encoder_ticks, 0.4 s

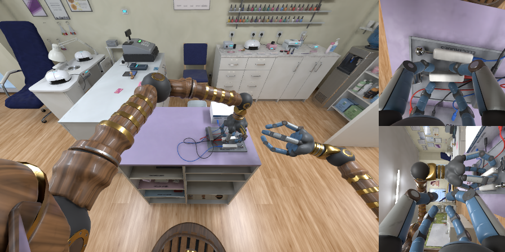R joints 94 59 -96 109 -32 58 -42, 588 -280 221, 29 96 3, -66 22 -72, 34, tips 0 -27 179, 27 0 179, 0 27 179, -27 0 179. L joints 2 93 -109 76 98 -72 47, 688 -155 35, 0 0 -100, -90 44 0, 58, tips 0 39 179, 38 0 179, 0 -39 179, -39 0 179. Torso joints 358. Base. Camera 116 10 703, 68 12 -72, 17 -98 0
3116,2723,956,3292,1683,2703,1575,34,0,-27,179,27,0,179,0,27,179,-27,0,179,2066,3104,804,2915,3157,1232,2582,58,0,39,179,38,0,179,0,-39,179,-39,0,179,358,0,0,2048

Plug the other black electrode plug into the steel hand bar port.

3116,2723,956,3292,1683,2703,1575,34,0,-27,179,27,0,179,0,27,179,-27,0,179,2066,3104,804,2916,3157,1233,2582,44,0,32,179,31,0,179,0,-30,179,-31,0,179,358,0,0,2048
